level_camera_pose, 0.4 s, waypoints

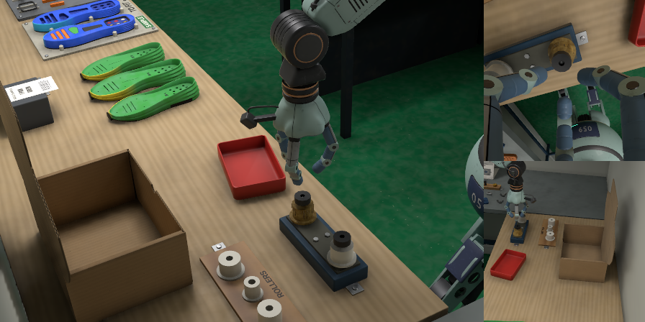R 60 729 1004, 1 100 1, 38 -1 93, 36, tips 0 -29 146, 21 12 145, -21 12 145. Camera 876, -4 57 82, 100 7 0
R515682501501600501538499593036t500500500i500500500m500500500

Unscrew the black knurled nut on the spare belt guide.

R515695500500600501531499595044t500499501i505502501m495503501
